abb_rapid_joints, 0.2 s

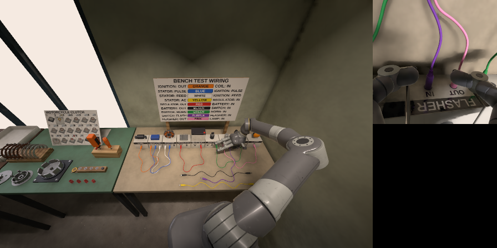R joints 74 74 55 82 -67 65 -115, 569 -350 48, 10 23 -97, 8 97 24, 43, tips 0 -35 159, 30 121 160, 0 31 160, -30 124 157. Torso joints 832. Base. Camera 21 137 907, 71 -17 -68, -23 -97 0
MoveAbsJ [73.8,74.1,54.9,81.8,-67.3,65.0,-114.7], vmax, fine, tool0;
g_MoveTo 42.7;
Set_thumb [0.0,-34.5,158.5];
Set_index [30.3,121.2,160.1];
Set_middle [0.0,31.5,159.6];
Set_ring [-30.3,124.2,157.5];
Set_torso [831.7];
Set_base [0.0,0.0,0.0];

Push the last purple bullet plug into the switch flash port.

MoveAbsJ [75.8,71.3,56.1,86.2,-67.4,65.4,-115.6], vmax, fine, tool0;
g_MoveTo 40.1;
Set_thumb [0.0,-32.7,157.9];
Set_index [30.3,125.3,156.0];
Set_middle [0.0,30.5,159.6];
Set_ring [-30.3,124.5,157.1];
Set_base [0.1,0.0,0.0];
